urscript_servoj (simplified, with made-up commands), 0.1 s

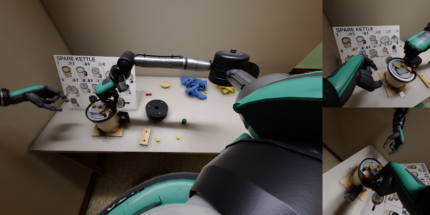R joints 76 42 -81 99 84 -51 -15, 498 -38 169, 5 1 -100, 38 92 3, 1, tips 16 34 124, 17 55 126, 6 45 62, -10 43 56, -22 42 51. L joints 75 43 -77 65 127 -59 -18, 573 140 192, -37 -53 -77, -82 57 -1, 20, tips 15 -23 125, 15 -71 125, 6 -43 74, -10 -40 66, -21 -39 60. Torso joints 315. Base. Head -32 48. Camera 92 -42 566, 52 -35 -78, -53 -85 3
right: servoj([1.3268, 0.7399, -1.4093, 1.7259, 1.4708, -0.8957, -0.2699])
right: rq_move(252)
right: set_thumb([0.016, 0.034, 0.124])
right: set_index([0.017, 0.055, 0.126])
right: set_middle([0.006, 0.045, 0.062])
right: set_ring([-0.010, 0.043, 0.056])
right: set_little([-0.022, 0.042, 0.051])
left: servoj([1.3036, 0.7525, -1.3410, 1.1269, 2.2154, -1.0308, -0.3068])
left: rq_move(202)
left: set_thumb([0.015, -0.023, 0.125])
left: set_index([0.015, -0.071, 0.125])
left: set_middle([0.006, -0.043, 0.074])
left: set_ring([-0.010, -0.040, 0.066])
left: set_little([-0.021, -0.039, 0.060])
set_torso([0.315])
set_base([0.000, 0.000, 0.0000])
set_head([-0.5582, 0.8385])

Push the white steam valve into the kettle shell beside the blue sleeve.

right: servoj([1.3180, 0.7366, -1.4131, 1.7211, 1.4642, -0.8880, -0.2718])
right: rq_move(255)
right: set_thumb([0.018, 0.050, 0.118])
right: set_index([0.019, 0.037, 0.119])
right: set_ring([-0.010, 0.043, 0.055])
left: servoj([1.3038, 0.7508, -1.3410, 1.1241, 2.2156, -1.0317, -0.3076])
left: rq_move(203)
left: set_middle([0.006, -0.044, 0.074])
left: set_ring([-0.010, -0.040, 0.065])
left: set_little([-0.022, -0.039, 0.060])
set_base([0.000, 0.000, 0.0001])
